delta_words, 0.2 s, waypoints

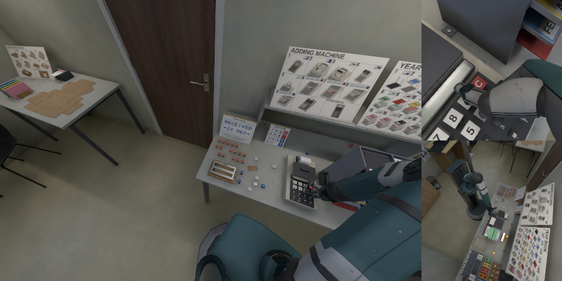R 531 792 232, -38 84 39, 84 49 -24, 0, tips 64 44 113, 20 42 118, 5 37 105. Base. Camera 851, 0 81 59, 100 0 0

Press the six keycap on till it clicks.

R left 4 up 7 away 3 tipaway 0t500500500i498519508m500500500 B500500500
